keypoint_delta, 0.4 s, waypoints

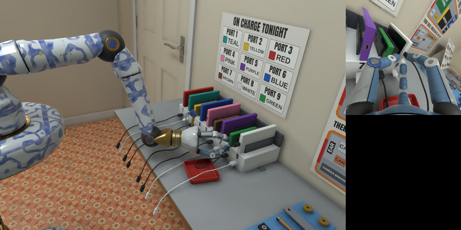R 195 487 722, 100 0 -9, -9 0 -100, 18, tips 0 -17 147, 15 8 146, -15 8 146. Base. Camera 1367, 2 47 88, 100 -4 0

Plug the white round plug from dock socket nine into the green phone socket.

R492500503501499504500499495t500500500i500500500m500500500
